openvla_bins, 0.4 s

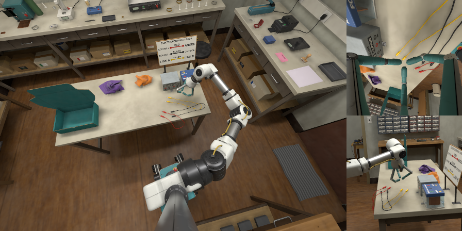R 60 -183 1050, -43 34 84, -9 91 -41, 14, tips 0 -14 167, 12 6 167, -12 6 167. Base. Camera 1820, 0 -40 -92

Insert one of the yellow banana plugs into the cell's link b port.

90 123 142 151 128 86 21 128 128 128 128 128 128 128 128 128 128 128 128
